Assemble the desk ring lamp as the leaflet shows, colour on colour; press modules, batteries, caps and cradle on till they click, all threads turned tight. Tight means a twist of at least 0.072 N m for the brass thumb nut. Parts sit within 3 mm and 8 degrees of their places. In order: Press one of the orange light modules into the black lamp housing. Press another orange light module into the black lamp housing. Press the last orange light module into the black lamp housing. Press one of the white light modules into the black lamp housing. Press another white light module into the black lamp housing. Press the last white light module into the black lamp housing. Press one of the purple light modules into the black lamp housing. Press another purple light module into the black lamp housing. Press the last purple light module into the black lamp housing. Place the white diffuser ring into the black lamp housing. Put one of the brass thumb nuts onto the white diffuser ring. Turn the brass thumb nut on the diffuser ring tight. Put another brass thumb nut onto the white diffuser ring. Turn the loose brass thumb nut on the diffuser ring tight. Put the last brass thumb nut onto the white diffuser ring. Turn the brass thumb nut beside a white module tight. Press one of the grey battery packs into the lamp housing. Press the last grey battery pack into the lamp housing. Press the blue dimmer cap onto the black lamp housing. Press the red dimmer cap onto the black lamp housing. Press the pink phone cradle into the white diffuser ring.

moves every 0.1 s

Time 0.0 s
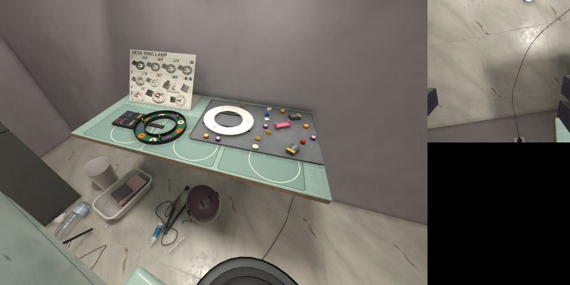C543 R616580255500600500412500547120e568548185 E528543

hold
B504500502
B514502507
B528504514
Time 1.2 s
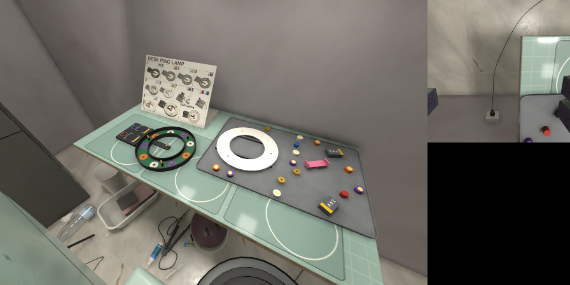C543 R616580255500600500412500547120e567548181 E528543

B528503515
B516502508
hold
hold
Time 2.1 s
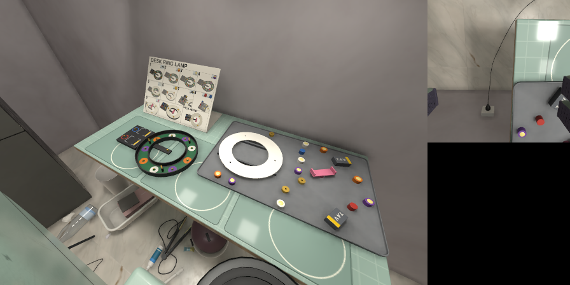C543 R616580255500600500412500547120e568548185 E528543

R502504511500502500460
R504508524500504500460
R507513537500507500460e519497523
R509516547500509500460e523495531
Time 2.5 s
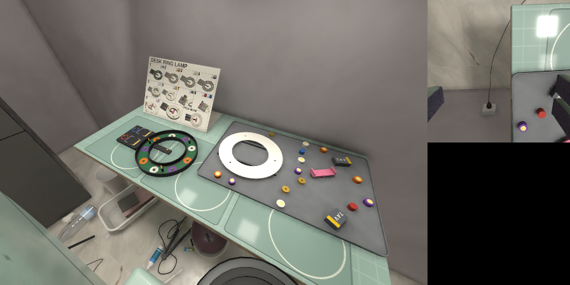C543 R618583265500600500415500553108e573548190 E528543

R510518553500510500460e525497536
R510519555500510500460e525499540
R510520557500510499460e525501544
R510520556501510499460e522503544
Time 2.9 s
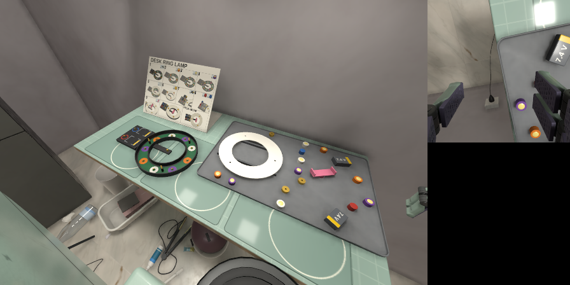C543 R622591288499600499424500565072e584547208 E528543

R510520558501511499467e520505547
R511520557501511499500e518506550
R510520557501510499500e516509551
R510519556501510499500e513510552
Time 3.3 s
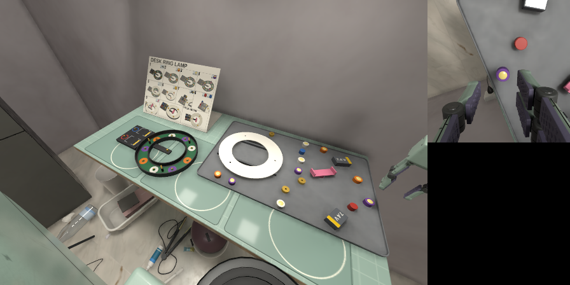C543 R626600313499600500435500576039e592549230 E528543

R510519554501510499500e509510551
R509517549501509499500e505510548
R507513537500507499500e502509538
R505509525500505499500e500506525
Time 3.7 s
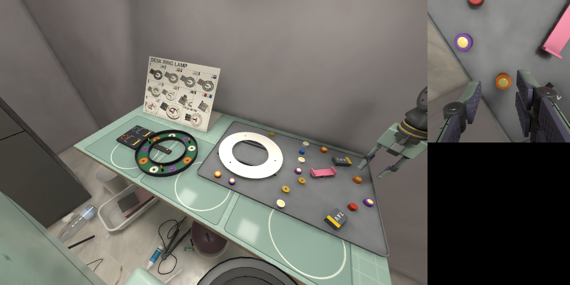C543 R630607333499600499445500584039e595553250 E528543

R503504513
R501502505501501500500
R501501501
hold
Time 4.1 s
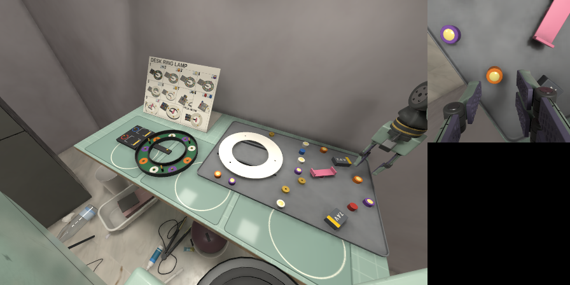C543 R630608336499600500448500585039e595555254 E528543

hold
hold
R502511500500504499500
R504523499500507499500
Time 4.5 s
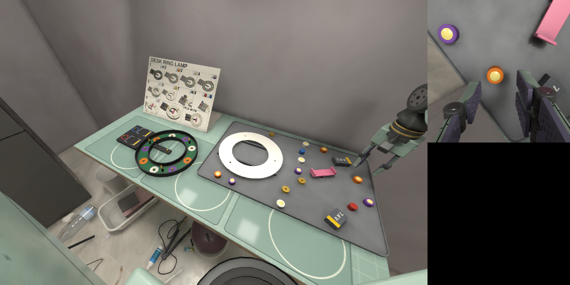C543 R631611336501600500451500587039e595555254 E528543

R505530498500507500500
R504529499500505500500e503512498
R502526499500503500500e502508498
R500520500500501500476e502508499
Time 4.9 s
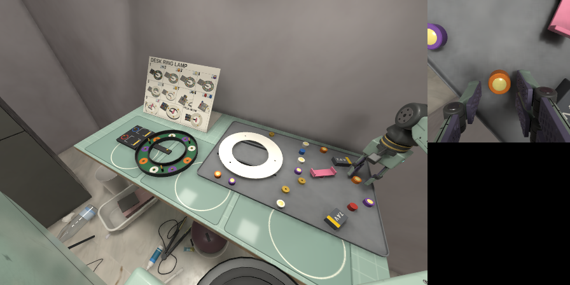C543 R632623336500600500456500590039e597561253 E528543

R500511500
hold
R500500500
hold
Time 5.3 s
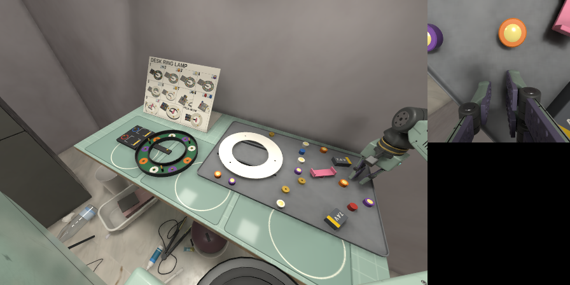C543 R632625336500600500457500590015e597562253 E528543

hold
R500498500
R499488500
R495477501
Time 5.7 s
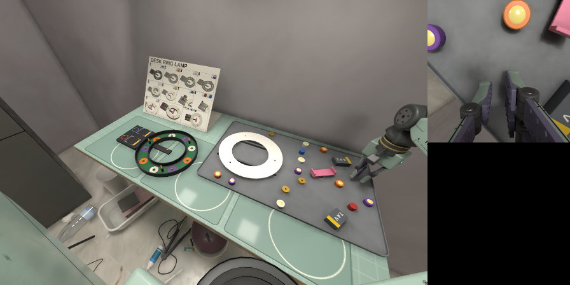C543 R632621336500600500457500590015e597561253 E528543

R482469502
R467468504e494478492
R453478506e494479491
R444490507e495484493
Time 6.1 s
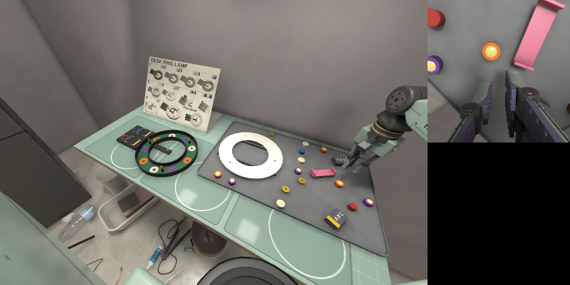C543 R616611338501600500457500590015e595553250 E528543

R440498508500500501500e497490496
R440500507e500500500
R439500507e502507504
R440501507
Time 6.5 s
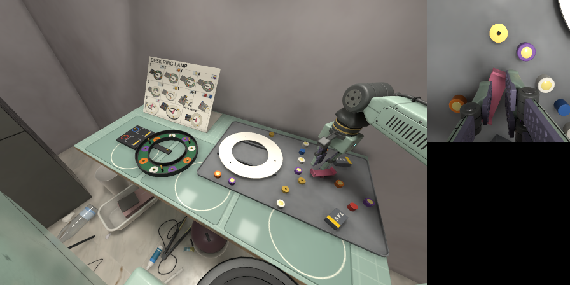C543 R590610341501600500457500590015e594552250 E528543

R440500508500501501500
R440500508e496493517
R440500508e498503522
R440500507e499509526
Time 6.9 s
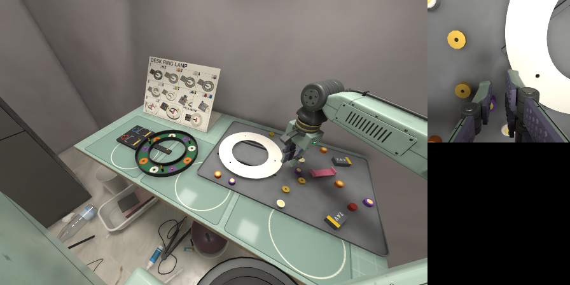C543 R564610344501600500457500590015e593551257 E528543

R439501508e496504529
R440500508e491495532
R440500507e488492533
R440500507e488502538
